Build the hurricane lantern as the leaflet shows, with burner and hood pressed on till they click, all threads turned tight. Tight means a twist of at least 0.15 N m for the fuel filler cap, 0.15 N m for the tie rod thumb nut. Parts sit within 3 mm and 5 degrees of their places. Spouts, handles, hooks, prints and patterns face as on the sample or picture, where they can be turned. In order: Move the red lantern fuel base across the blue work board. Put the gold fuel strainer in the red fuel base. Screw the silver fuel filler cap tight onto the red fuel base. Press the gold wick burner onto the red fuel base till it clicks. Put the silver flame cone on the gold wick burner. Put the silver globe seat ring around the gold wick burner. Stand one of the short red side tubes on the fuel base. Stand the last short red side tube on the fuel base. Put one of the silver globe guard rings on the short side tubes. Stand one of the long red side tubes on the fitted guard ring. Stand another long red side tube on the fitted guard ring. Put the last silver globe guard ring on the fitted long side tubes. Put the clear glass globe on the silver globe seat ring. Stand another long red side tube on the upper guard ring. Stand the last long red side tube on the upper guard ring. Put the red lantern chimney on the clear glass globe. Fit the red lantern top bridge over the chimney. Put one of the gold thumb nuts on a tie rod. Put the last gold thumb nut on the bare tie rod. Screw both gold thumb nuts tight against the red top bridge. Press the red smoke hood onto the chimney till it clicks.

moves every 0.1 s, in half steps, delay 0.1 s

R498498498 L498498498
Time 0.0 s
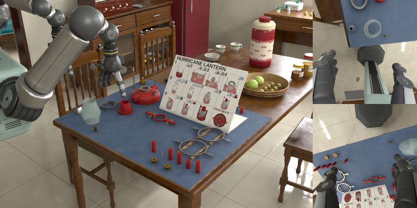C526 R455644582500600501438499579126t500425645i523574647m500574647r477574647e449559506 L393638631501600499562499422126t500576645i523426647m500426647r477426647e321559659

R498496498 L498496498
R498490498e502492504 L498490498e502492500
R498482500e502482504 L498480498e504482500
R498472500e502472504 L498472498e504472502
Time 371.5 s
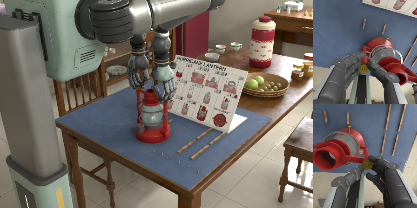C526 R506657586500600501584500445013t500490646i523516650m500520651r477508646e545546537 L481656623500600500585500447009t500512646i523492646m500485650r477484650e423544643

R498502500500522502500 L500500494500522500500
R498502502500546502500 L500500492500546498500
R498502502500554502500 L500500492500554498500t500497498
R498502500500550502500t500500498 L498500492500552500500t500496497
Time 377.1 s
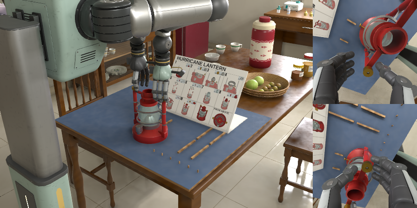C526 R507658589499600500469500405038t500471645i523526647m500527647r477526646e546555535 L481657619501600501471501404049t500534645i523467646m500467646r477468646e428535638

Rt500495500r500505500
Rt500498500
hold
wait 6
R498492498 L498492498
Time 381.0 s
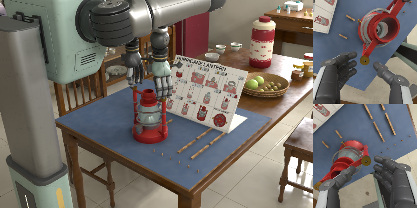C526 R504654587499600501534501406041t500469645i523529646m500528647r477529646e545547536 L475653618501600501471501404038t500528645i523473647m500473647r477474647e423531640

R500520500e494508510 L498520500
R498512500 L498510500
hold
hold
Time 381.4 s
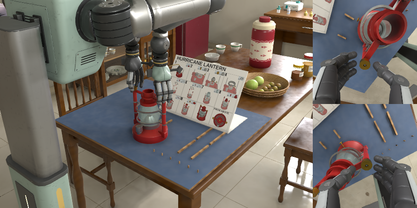C526 R504658588499600501534501406041t500469645i523529646m500528647r477529646e545549538 L475657619500600501471501404038t500528645i523473647m500473647r477474647e424534640

hold
Lt500492500i500509500m500509500r500508500
L500500498t500491500i500512501r500512501
Li500513501r500513501
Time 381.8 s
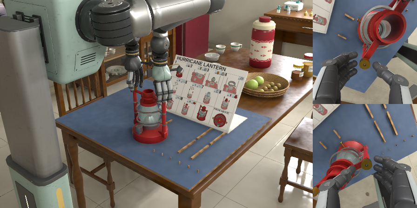C526 R504658588499600501534501406041t500469645i523529646m500528647r477529646e545549538 L475657619501600501471501404031t500526645i523477647m500477647r477477647e424534640

Li500513499r500513499
Li500509499m500503500r500509499
Lt500498500m500504499
Lt500497500m500505499
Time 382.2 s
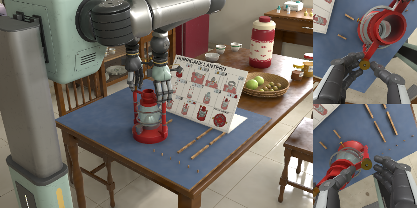C526 R504658588499600501534501406041t500469645i523529646m500528647r477529646e545549538 L475657619501600501471501404022t500521645i523491647m500481647r477491647e424534640

Lt500496500m500506498
Lt500496499m500507497
Lt500496499
Lt500496498m500508496
hold
Rt500509500i500490500m500491500r500491500
Rt500521500i500489502m500488501r500488502
Ri500488501m500488501r500488501
Rt500514500i500487500m500486500r500486500
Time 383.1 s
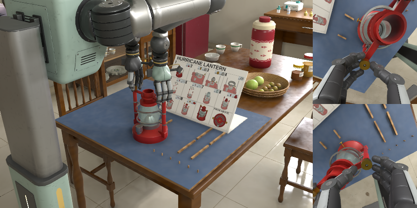C526 R504658588499600501534501406023t500480645i523521648m500521648r477521648e545549538 L475657619501600501471501404020t500520645i523492647m500482646r477492647e424535640

Ri500487499m500486499r500489499
Rt500508500i500484498m500484498
Rt500513497i500483495m500484496
Rt500518495i500484495
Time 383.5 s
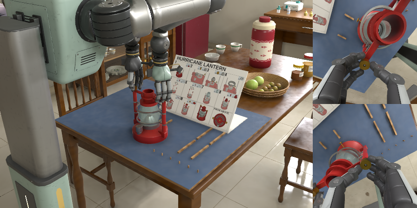C526 R504657587499600500534501406014t500485647i523515649m500516650r477510647e545549538 L475657619500600501471501404020t500519645i523492647m500481646r477492647e424535640

Rt500522491i499485495
Rt500525488i499485495
Rt500526485i499485495
hold
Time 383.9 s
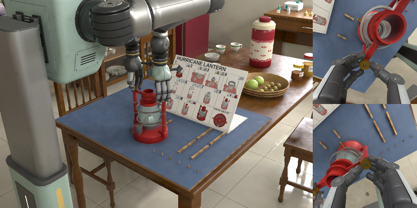C526 R504657587499600500534501406012t500488647i523516650m500517650r477508647e545549538 L475657619501600501471501404020t500519645i523492647m500481646r477492647e424535640

hold
R500500500500514500500
R500500500502530500500
R500500502502536500500t500501499
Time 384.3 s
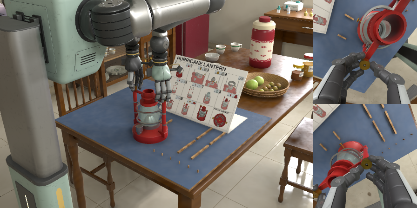C526 R504657588500600500524500403012t500489646i523517650m500519651r477508647e544549538 L475657619501600501471501404020t500519645i523492647m500482646r477492647e424535640

R500500500502536500500t500502498
R498500500502522500500t500505496i500485495m500482494
R496500502502508502500t500511495i499490497
Rt500516493i499493498m500485495
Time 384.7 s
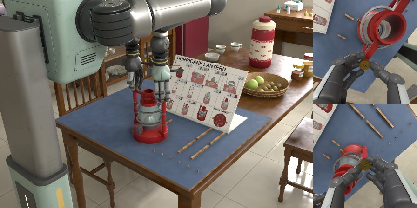C526 R505657588500600500508500400014t500484646i523512649m500516650r477508647e545550538 L475657619500600501471501404020t500519645i523492647m500481646r477492647e424535640

Rt500521491i498494498
R496500504500504500500
R496500504500524500500
R498500504502540500500
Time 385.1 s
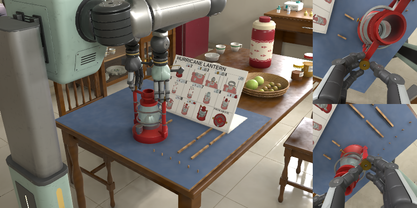C526 R505657588500600500504500400014t500487646i523514650m500519651r477508647e545551538 L475657619501600501471501404020t500519645i523492647m500481646r477492647e424535640

R498500502502530502500t500504499
R496500500502514502500t500506499m500481494
Rt500509498
Rt500514496i500494498
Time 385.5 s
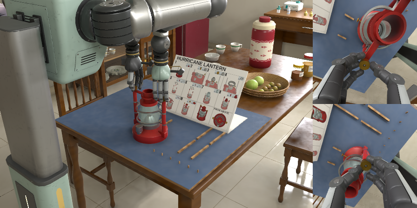C526 R505657588500600500486500401016t500485647i523513650m500519651r477508647e545552537 L475657619500600501471501404020t500519645i523492647m500481646r477492647e424535640

R494500502500502500500t500519493
R496500502500512500500t500522490
R496500502502524500500
R496500502502528500500
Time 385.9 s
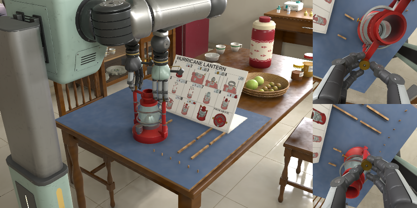C526 R505657589500600501478501402014t500488646i523516650m500520651r477508647e545553537 L475657619501600501471501404020t500519645i523492647m500481646r477492647e424535640

R498500502500526500500
R500500500500518500500
hold
hold
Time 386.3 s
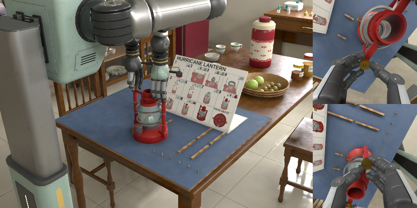C526 R505657590500600500466500406012t500490646i523517651m500519651r477508647e545554538 L475657619501600501471501404020t500519645i523492647m500481646r477492647e424535640

Lt500501500m500501501
Lt500501500m500501500
Lm500500499
Li500499500m500500499r500499500
Lt500501500i500498500m500499499r500498500
Lm500499500
Lt500503500i500496500m500497500r500496500
Lt500507500i500491500m500494500r500491500
Lt500510500i500485500m500490501r500485500
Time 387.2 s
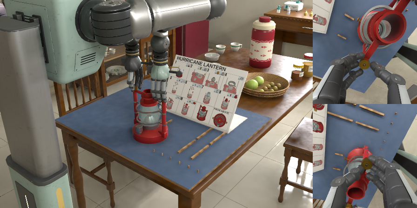C526 R505657589500600500466500406012t500490646i523517651m500519651r477508647e545554538 L475657619501600501471501404025t500521645i523490647m500479646r477490647e424534640

Lt500512500i500482500m500488501r500482500
Li500486500r500486500
Lt500505500m500495500
Lt500501500m500499500
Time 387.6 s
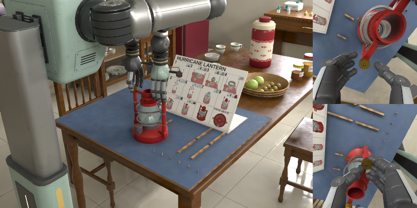C526 R505657589500600500466500406012t500490646i523517651m500519651r477508647e545554538 L475657619501600501471501404048t500532645i523472647m500467647r477473647e424534640

Lt500499500m500501500
Lm500502500
L498498498m500503500
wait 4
L500496498
L500484498
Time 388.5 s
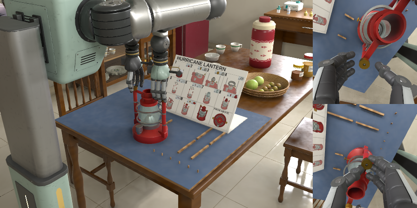C526 R505657589500600500466500406012t500490646i523517651m500519651r477508647e545554537 L475657619501600501471501404047t500533645i523469647m500468647r477469647e424534640

L498470498500498500500
L496464498500494500500
L494468498500492500500
L494488498500494502500
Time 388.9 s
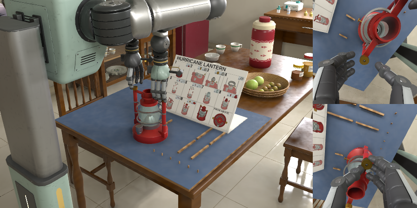C526 R505657589500600500466500406011t500490646i523517651m500519651r477508647e545554537 L475651618501600501473501404047t500533645i523469647m500468647r477469647e421530640

L496506500500496502500
L498510498
hold
hold
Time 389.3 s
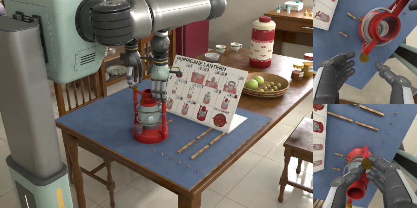C526 R505657589500600500466500406011t500490646i523517651m500519651r477508647e545554537 L474651619500600501476500403047t500533645i523469647m500468647r477469647e422531640

L498498498
Lr500499500
Lt500506502i500490502m500494501r500490502
Lt500520504i500470501m500481503r500469502
Lt500534502i500447494m500467501r500448494
Lt500533499i500440481m500465498r500441481
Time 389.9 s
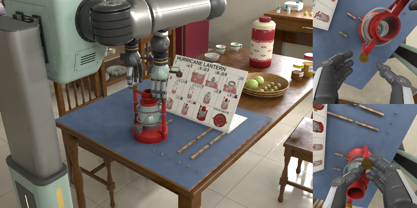C526 R505657589500600500466500406011t500490646i523517651m500519651r477508647e545554537 L474651618500600501476500403060t500539647i523458649m500462649r477457649e422531640

Lt500526496i500459482m500476497r500464485
Lr500486492
Li500493494m500496499r500491493
hold
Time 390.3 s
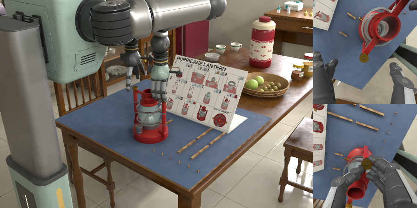C526 R505657589500600500466500406011t500490646i523517651m500519651r477508647e545554537 L474651618500600501476500403126t500573646i523401632m500427647r477404635e422531640

Rt500500499i500492498m500486496 L496496502500498500500t500500499m500501499
Rt500500499i500497500m500495499 L488488516500486500500t500496500m500505500
Rt500501500i500501500m500501500 L475478534500470500500t500492500m500508500
Rt500502500r500501500 L461466555500454498500t500490500m500509500
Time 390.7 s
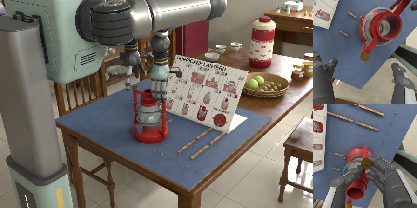C526 R505657589500600500466500406014t500487646i523517651m500519651r477508647e545554537 L472650621500600500484500401124t500571645i523399631m500430647r477399631e417530642

Rt500501500i500502500m500501500r500502500 L453458571500442498500t500490500m500510500e411500534
Rm500501500 L444454581500436500500t500492499m500510499e407504530
Rt500497499i500503499m500503499r500504500 L444452585500432500500t500494499m500511499e408508524
Rt500493499i500503498m500503498r500506500 L456456583500432500500t500494500m500511500e422516518
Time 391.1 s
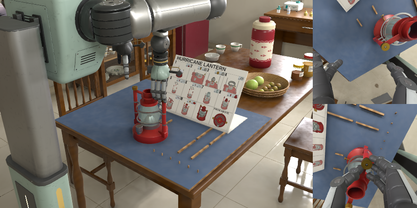C526 R505657590500600500466500406016t500488646i523520651m500522651r477510647e545554537 L462641638501600500528500404099t500560645i523399631m500443647r477399631e396530649

R498496496t500489499i500503496m500502496r500509500 L466464587500430502500t500494500m500511500
R500480496t500488499i500504496m500502497r500511500 L488476592500430502500t500493500m500511500
R504464494502502502500t500489500i500505498m500504498r500511500 L510484596502430500500t500492500m500511500
R516470482502510506500t500490500i500507500m500506499r500512500 L520492594502430500500t500491500m500511500
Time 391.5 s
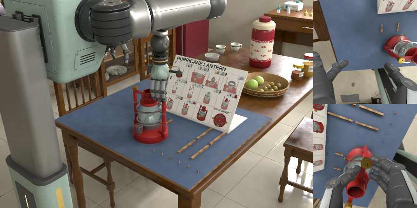C526 R505655589500600501465501406029t500477645i523523647m500524647r477520647e546551536 L457634658501600499574499433080t500554645i523399631m500457646r477399631e389532650

R531480467504518510500t500491500i500507500m500507499r500510500 L526494591502432500500t500491500m500512500
R547486445508528514500r500506500e550500397 L524496581502440500500t500491500m500512500
R563490427510540518500e555506361 L521496568502450500500t500491500m500505500
R570490415514544522500m500501500e545514333 L515496548502462500500t500491500m500505500
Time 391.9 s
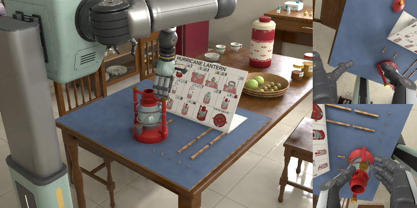C526 R511651583494600504453501412044t500469645i523530647m500530646r477530647e553551523 L461633676501600500596498471060t500546645i523399631m500468647r477399631e395536650

R574488413516546520500e530518321 L511496532502474500500t500491500
R570492419516546518500e509516330 L504496514502488500500t500490500m500503500
R563494425516542516500 Lm500501500
R551492439516534512500 L496500500t500490498i500499499m500517496r500500499
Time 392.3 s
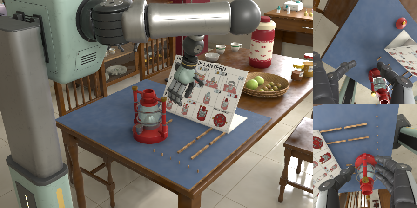C526 R529649563482596522423500436046t500467645i523531647m500531646r477531647e558555476 L464632684501600500600499492044t500534645i523399631m500473646r477399631e401537650

R539496453512528508500 Lt500498499i500498498m500501500r500498498
R523506472506516504500 Lt500497500r500498498
R512514486504508502500 Li500497497r500497498
R504512494 Lr500496496
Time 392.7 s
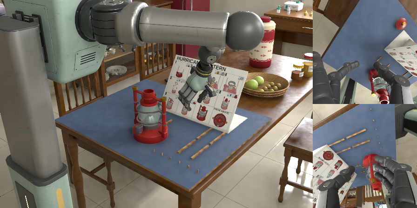C526 R536649555482593532414500450046t500467645i523531647m500531646r477531647e554557462 L464632684501600501600499491034t500530645i523400631m500478646r477400632e401538650

Lr500497497
Lt500499500
hold
hold
